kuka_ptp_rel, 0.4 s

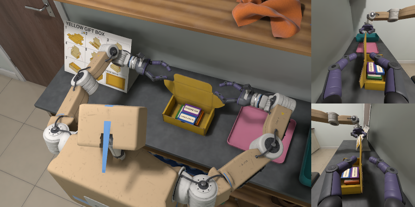R joints 80 36 -65 42 -69 59 113, 540 -187 232, 12 98 -14, 99 -12 0, 29, tips 0 -23 146, 0 23 147. L joints 82 18 -61 31 -71 53 110, 549 71 231, 4 -99 -14, -100 -4 0, 31, tips 0 24 146, 0 -24 147. Torso joints 414. Base. Camera -284 -388 1397, 47 31 -83, 40 -91 -11

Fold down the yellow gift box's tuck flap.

R: PTP_REL {A1 -2.50, A2 -0.26, A3 4.89, A4 3.44, A5 0.82, A6 -4.53, A7 2.18}
R: GRIP(24.6)
R: SET_thumb({thumb_x 0.0, thumb_y 4.2, thumb_z 0.0})
R: SET_index({index_x 0.0, index_y -5.4, index_z -0.1})
L: PTP_REL {A1 -1.68, A2 -0.29, A3 3.15, A4 3.07, A5 1.48, A6 -3.73, A7 2.11}
L: GRIP(26.4)
L: SET_thumb({thumb_x 0.0, thumb_y -4.8, thumb_z 0.0})
L: SET_index({index_x 0.0, index_y 5.8, index_z -0.1})
